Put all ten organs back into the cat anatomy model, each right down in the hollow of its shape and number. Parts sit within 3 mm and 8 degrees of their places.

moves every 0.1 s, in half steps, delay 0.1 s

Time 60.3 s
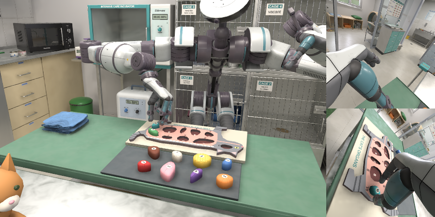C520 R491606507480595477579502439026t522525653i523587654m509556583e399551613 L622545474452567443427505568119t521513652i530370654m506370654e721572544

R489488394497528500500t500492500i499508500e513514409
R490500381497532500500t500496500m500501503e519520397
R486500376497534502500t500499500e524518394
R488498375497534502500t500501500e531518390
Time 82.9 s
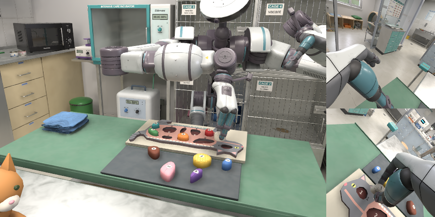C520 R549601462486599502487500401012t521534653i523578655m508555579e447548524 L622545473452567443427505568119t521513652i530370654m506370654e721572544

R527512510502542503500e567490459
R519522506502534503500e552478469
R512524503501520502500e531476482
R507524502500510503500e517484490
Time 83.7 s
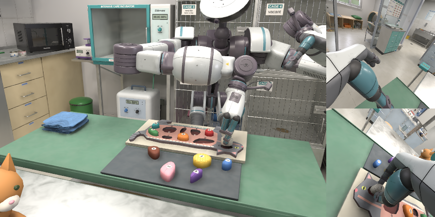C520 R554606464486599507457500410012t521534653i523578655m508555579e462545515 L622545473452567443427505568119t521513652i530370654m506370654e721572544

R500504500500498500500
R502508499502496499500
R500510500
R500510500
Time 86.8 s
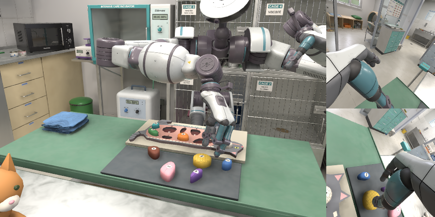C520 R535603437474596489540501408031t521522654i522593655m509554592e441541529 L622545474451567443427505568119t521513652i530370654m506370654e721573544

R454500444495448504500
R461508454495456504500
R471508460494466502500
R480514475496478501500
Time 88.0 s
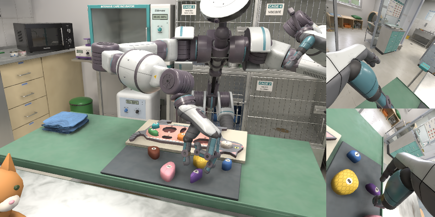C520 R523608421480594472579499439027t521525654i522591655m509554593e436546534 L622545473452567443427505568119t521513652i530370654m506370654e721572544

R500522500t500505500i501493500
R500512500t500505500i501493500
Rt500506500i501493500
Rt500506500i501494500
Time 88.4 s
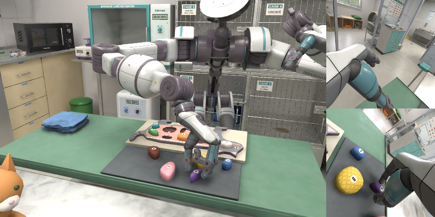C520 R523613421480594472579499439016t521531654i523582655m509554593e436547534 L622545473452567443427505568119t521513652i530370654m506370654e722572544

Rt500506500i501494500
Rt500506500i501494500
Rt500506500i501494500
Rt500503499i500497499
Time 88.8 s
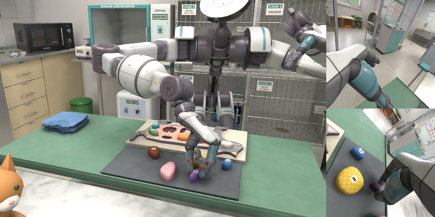C520 R523613421480594472579499439006t521538654i524575656m509554593e436547534 L622545473452567443427505568119t521513652i530370654m506370654e722572544

Rt500506498i500494498m500500498
Rt501509497i501490497m500499496
Rt501510497i501490497
Rt501511497i502489497m500500496
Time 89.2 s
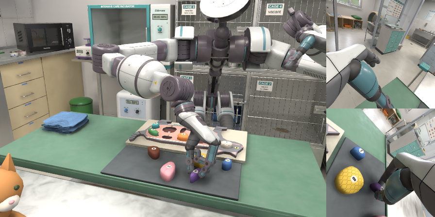C520 R523613421480594472579499439004t521539654i524574655m509554591e436547534 L622545473452567443427505568119t521513652i530370654m506370654e722572544

R500498500m500500496
R500484500m500500496
R499466506m500500496
R499446526500498500500
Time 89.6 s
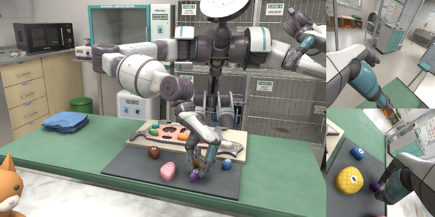C520 R523613421480594472579499439003t521539653i524573655m509554586e436547534 L622545473452567443427505568119t521513652i530370654m506370654e722572544

R498440556501494502500t502511497m500500496e469466532
R494456591501490502500e452472553
R493478616500488500500e441490568
R490498629502486499500m500501498e436500579
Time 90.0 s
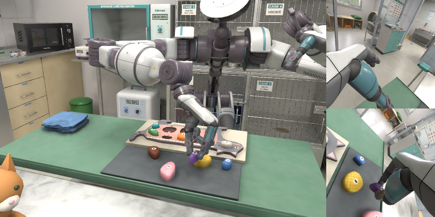C520 R523601432480594471582499442003t521540653i524573655m509554581e430542540 L622545473451567443427505568119t521513652i530370654m506370654e721572544

R491502630503484500500e440500581
R492502632504484499500e448504578
R492502632504486499500m500501499e450504581 Le499500498
R492504632504486499500e456506582
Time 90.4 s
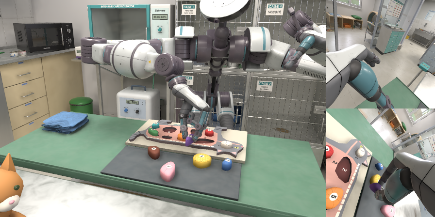C520 R521600459484594469587499451004t521540653i524573655m509555579e417542557 L622545473451567443427505568119t521513652i530370654m506370654e721572544

R493500629503486500500e456500586
R492506625503486500500e465508580
R494506611503488500500e468506575 Le499500498
R495516588504490499500
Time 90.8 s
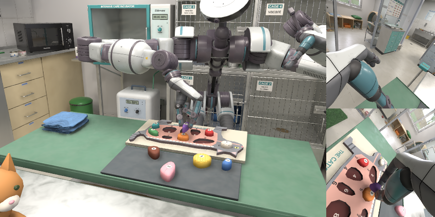C520 R519600486486594468592499460004t521540653i524573655m509555579e408543575 L622545474451567443427505568119t521513652i530370654m506370654e722573544

R497520567504492499500
R498528541
R499524518503496500500
R499514506
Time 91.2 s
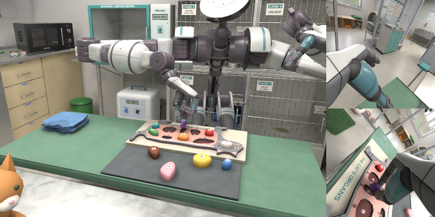C520 R519604501488594468594500465004t521540653i524573655m509555579e404545585 L622545474451567443427505568119t521513652i530370654m506370654e722572544

hold
hold
R500500500
R500502500500502500500
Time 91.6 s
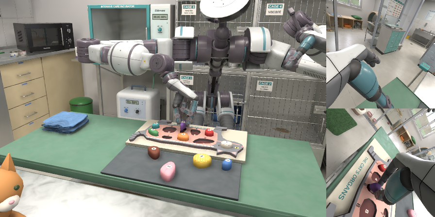C520 R518606501489594469594500466004t521540653i524573655m509555579e404546586 L622545473452567443427505568119t521513652i530370654m506370654e721572544

R500506500498504497500
R500510500495506494500
R497510500
R498508501
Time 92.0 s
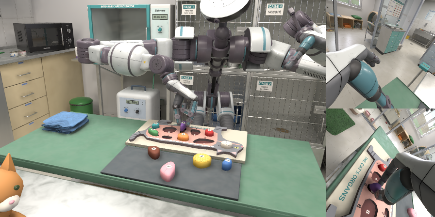C520 R519607501490594468593498464004t521540653i524573655m509555579e404547587 L622545473451567443427505568119t521513652i530370654m506370654e721572544

R500508500
R502508499
R500508500t503511497
R500510500
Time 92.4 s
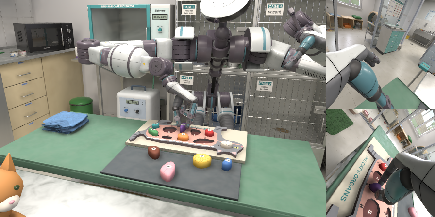C520 R518609501490594467593497463004t521540653i524573655m509555579e404548588 L622545473452567443427505568119t521513652i530370654m506370654e722572544

R500510500
R500506500
R500502500
hold
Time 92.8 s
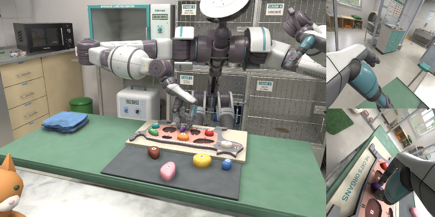C520 R518611501490594467593497463004t522540653i524573655m509555579e404548588 L622545473452567443427505568119t521513652i530370654m506370654e721572544

hold
Rt501505499i501494498
Rt500499500i500499500
R500498500i500501500
hold
Rt501500500i500501500
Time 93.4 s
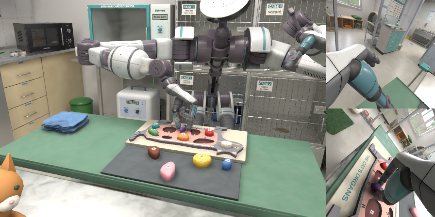C520 R518611501490594467593497463007t522538654i524574656m509555579e404548588 L622545473452567443427505568119t521513652i530370654m506370654e721572544

R500498500t501499500i500501500
R500488500t500495500i499505500m500500501
R500474497t500492500i499510499m500500502
R505466479500498500500t499490500i498511499m500499509
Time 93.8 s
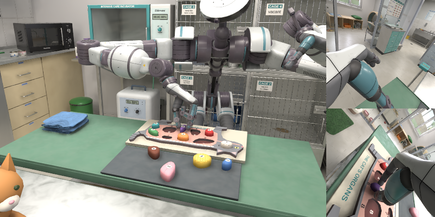C520 R518610501490594467593497463009t522536654i524577656m509555579e404548588 L622545473452567443427505568119t521513652i530370654m506370654e721572544

R508466457500496500500t499490499i498511499m500499506e511480465
R513478426501492502500t500490500i499510500m500500508e520480436 Le500500500
R520488401501488502500t500490500i499510500m500500503e529484417
R522498387501486502500t500489500i499510500m500500506e539496405
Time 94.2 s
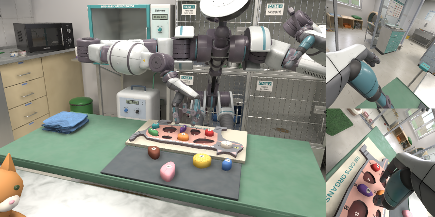C520 R520603493491594467594497466028t521524653i522590655m509554587e406544581 L622545474452567443427505568119t521513652i530370654m506370654e722572545

R522496380501486502500t500489500i499511500e543494407
R521498383501486502500t500488500i500511500e549500407
R521498386500486500500t500490500i500510500e552498412
R521504396500488500500t500495500
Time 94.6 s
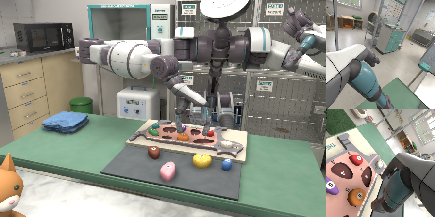C520 R524603471493595468597498475045t521512653i521602655m509554592e415543560 L622545473452567443427505568119t521513652i530370654m506370654e721572544

R518502405498490501500
R513506423500492503500
R509510441498494501500e532506459
R506512461498496501500
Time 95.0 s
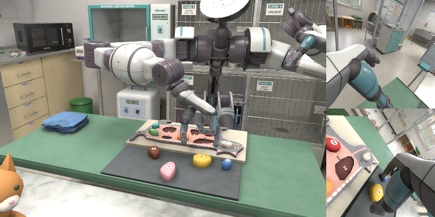C520 R529603448495595469599499484056t521505653i521610655m509554593e425545546 L622545473452567443427505568119t521513652i530370654m506370654e721572544

R502512479
R501508492
hold
hold
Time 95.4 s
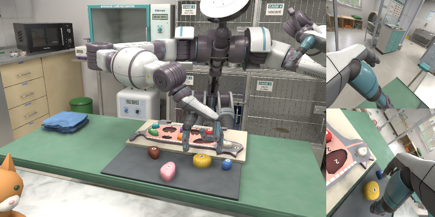C520 R530606442496595468599500486056t521505653i521610655m509554593e429546542 L622545473452567443427505568119t521513652i530370654m506370654e721572544

hold
R501508502t500503500i500497500
R501518502t500504500i500496500
R500524500t500504500i500496500
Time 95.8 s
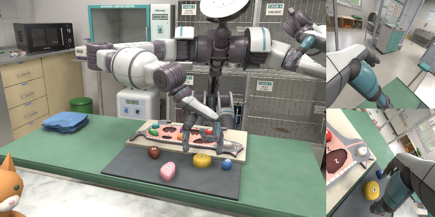C520 R530606442496595468599500486056t521505653i521610655m509554593e429546542 L622545473452567443427505568119t521513652i530370654m506370654e722572544

R499524498t500504500i500496500
R502522499t500504500i500496500
R500520500t500504500i500496500
R500514500t500504500i500496500
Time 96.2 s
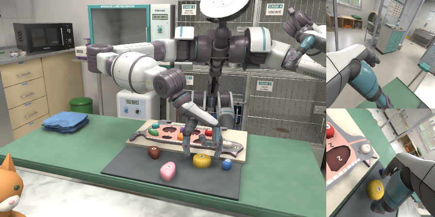C520 R530611442496595468599500486048t521511653i521604655m509554593e429549541 L622545473452567443427505568119t521513652i530370654m506370654e722572544

R500508500t500504500i500495500
Rt500504500i500495500
Rt500504500i500495500
Rt500504500i500495500
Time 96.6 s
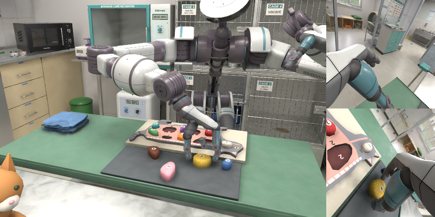C520 R530613442496595468599500486040t521515653i521598655m509554593e429550541 L622545473452567443427505568119t521513652i530370654m506370654e722572544

Rt500504500i500495500
Rt500504500i500499500
Rt500502500i500497500
Rt501505499i501494499m500500498
Rt501508499i501490499m500499496
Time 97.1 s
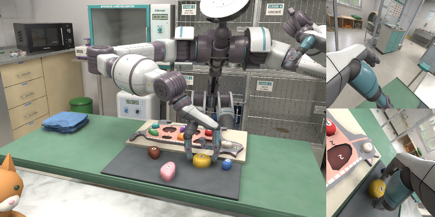C520 R530613442496595468599500486035t521519654i521595655m509554593e429550541 L622545473452567443427505568119t521513652i530370654m506370654e722572544

R500498500
R500484500t500510499i501490499m500500496
R498466504499498498500i501490499m500500496e495482506
R489446523500492500500m500500496e483476520
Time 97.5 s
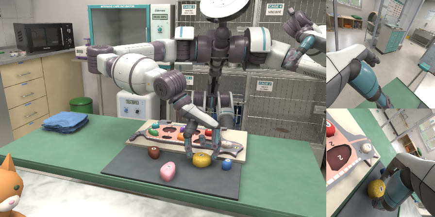C520 R530611442496595468599500486034t521519653i521593655m509554588e429550541 L622545473452567443427505568119t521513652i530370654m506370654e722572544

R478440548500486500500m500500496e470478537
R466456582500478500500e455492557
R453478606500470500500t501511499m500500496e443504578
R447496620503466500500e444512586
